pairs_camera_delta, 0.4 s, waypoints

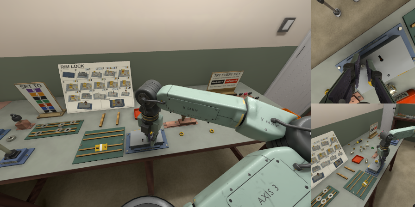R -20 162 503, 0 79 62, -91 -26 33, 13. Base. Camera 491, 0 -79 -61

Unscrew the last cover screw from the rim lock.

position x=-3 y=-2 z=+3 rotation rx=-0.1 ry=+39.9 rz=+31.0 grip=-7 | base forward=+0 left=+0 turn_left=+0.0
